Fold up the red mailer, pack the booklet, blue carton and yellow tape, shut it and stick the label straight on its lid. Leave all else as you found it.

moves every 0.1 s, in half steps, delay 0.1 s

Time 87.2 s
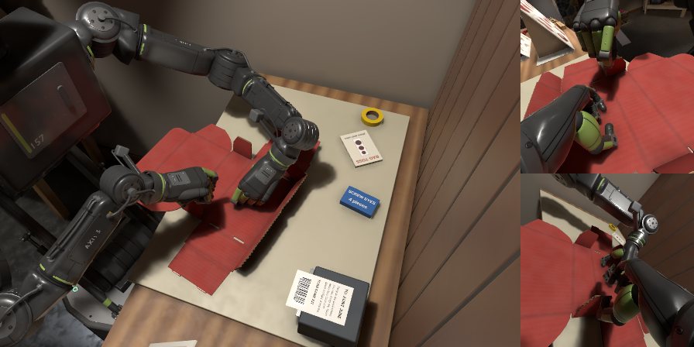C555 R459708382518598510585479548012t517528605i518567606m506544569r490540561l479540555e385687304 L480723393464591522554501584014t517473606i517432608m506456575r490460566l478461560e471685461

R514520521t500503500i500497500m500500497r500500497l500500498
R511522518t500495502i499503502m500500507r500500506l500499505 Li499498502
R508526514m500499507r500500505l500499504 Lt493500501
R507528511t500493503m500500506
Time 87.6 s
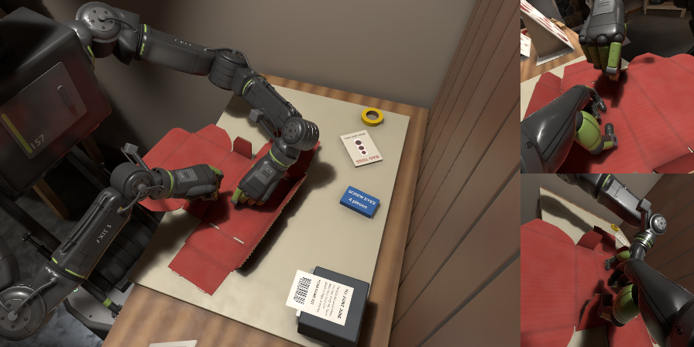C555 R461712386518598511585479548007t517532604i518564606m506543568r491540560l479539555e388689309 L480723393464591522554501584014t517473606i517432608m506456575r490460566l478461560e471685461

R506530509r500500502l500500502
R506530507
R503522505 Li499499502
Rt500498500i500502500r499501501
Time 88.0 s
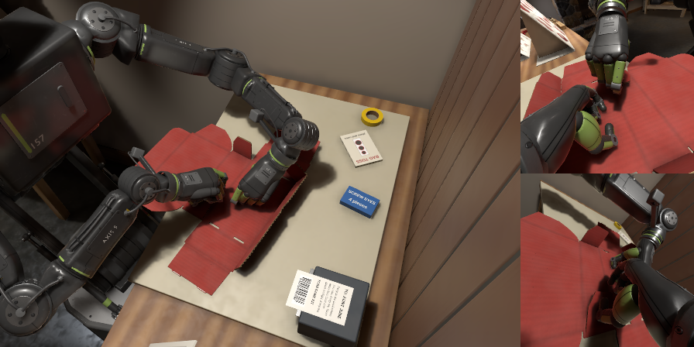C555 R463719388518598511585479548015t517525607i517567607m506543574r491540566l479539559e388693311 L480723393464591522554501584014t517473606i517432608m506457575r490460566l478461560e471685461

R500482494t499494500i499505500
R501452487t499493500e512470484
R502432483
R501426481i500502500
